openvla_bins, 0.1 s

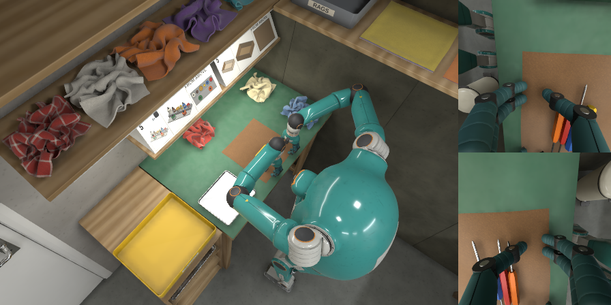R 299 -21 1649, -1 51 86, 78 54 -31, 23, tips 0 -20 145, 12 19 147, -12 19 147. L 202 87 1581, -1 51 86, -79 -54 31, 23, tips 0 21 146, 12 -20 147, -12 -20 146. Base. Camera 1422, 1 -51 -86

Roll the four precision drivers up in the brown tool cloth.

128 128 129 128 128 128 45 128 128 128 128 128 128 128 128 128 128 129 129 128 128 128 47 128 128 128 128 128 128 128 128 128 128 128 128
